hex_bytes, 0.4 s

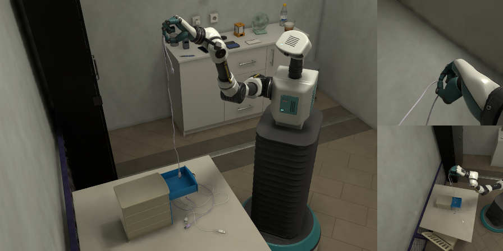R -120 489 1269, -87 19 -46, -16 -98 -10, 0, tips 18 41 106, 19 54 108, 7 44 67, -10 42 60, -21 40 54. Camera 1415, -3 57 82, 100 5 0

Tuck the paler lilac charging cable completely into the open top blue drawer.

800800800800800800FFF800800800800800800800800800800800800800800800
